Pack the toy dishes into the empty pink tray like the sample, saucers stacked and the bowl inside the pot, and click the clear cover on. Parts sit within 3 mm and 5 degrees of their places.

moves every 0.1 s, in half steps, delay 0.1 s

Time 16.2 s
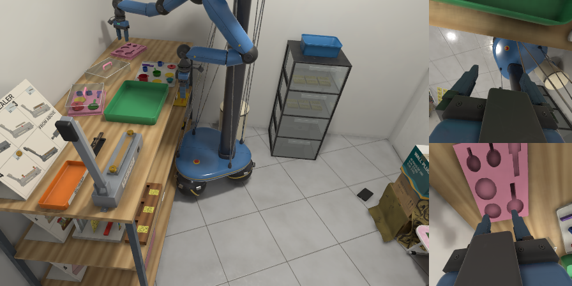C540 R350700750500600500593500464048e426635728 L468710601500600500509500600094e548646593

R500518500e500534500 L500518500e502532499
hold
hold
hold
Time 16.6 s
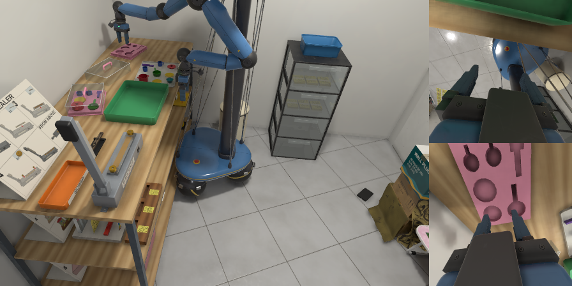C540 R350703750500600500593500464048e426639728 L468712601500600500509500600094e548650593

hold
hold
R499514487
R500528474502498499500
R500548472502496499500
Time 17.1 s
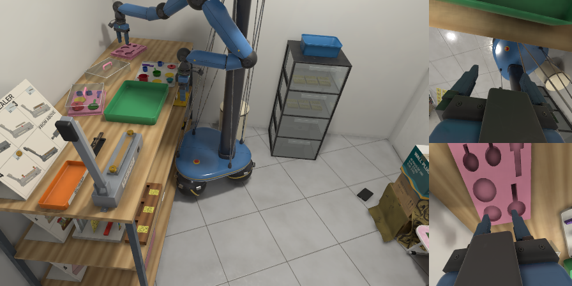C540 R350704749500600500593500464048e426639727 L468712601500600500509500600094e548650593

R499562477
R499556487
R500542496
R498528501
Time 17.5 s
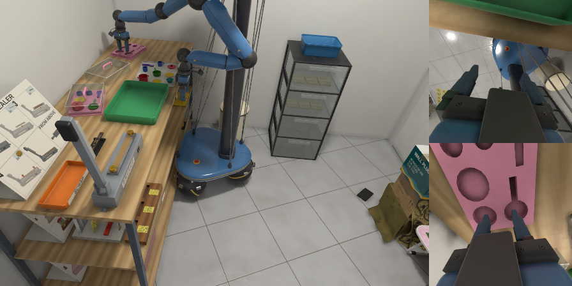C540 R350717745500600500594500465048e424636725 L468712601500600500509500600094e548650593

R500522500
R500510500 L502500499
R500504500500498500500
hold
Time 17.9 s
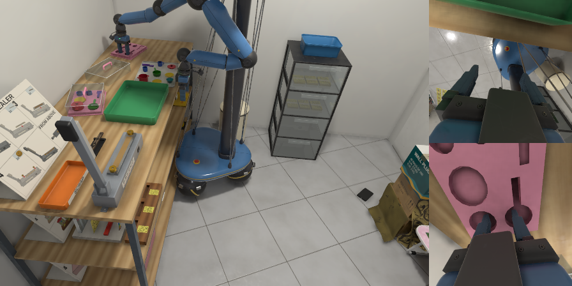C540 R350721745500600500594500465048e422633726 L469712601500600500509500600094e548650593

R500498500500500500460
R500498500500500500460
R500500500500500500460
hold
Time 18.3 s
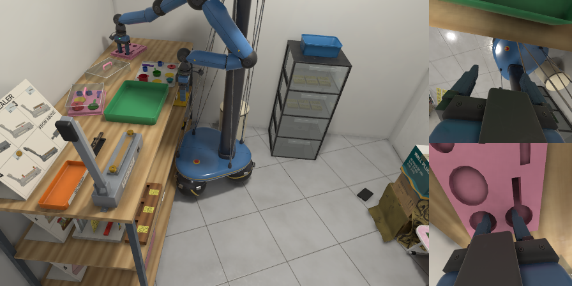C540 R350721745500600500594500466046e422633726 L469712601500600500509500600094e548650593

R500498500500500500462
R500498500
hold
hold
